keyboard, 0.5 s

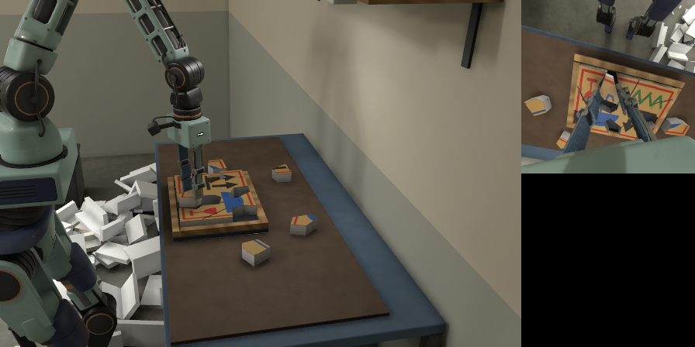R -159 581 1103, 1 100 -1, -66 1 75, 35. Base. Camera 683, 1 44 90, 100 -1 0

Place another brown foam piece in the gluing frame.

> f23 x3
